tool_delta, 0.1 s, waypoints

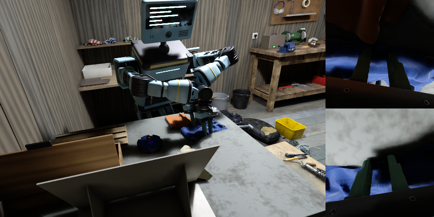R 198 542 854, 9 98 -15, -87 0 -50, 26. L 156 541 942, 15 94 -30, 89 0 45, 26. Base. Camera 558, -3 42 91, 100 7 0

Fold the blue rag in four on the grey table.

R499500504500499500497 L500500503500500500497 B500500500
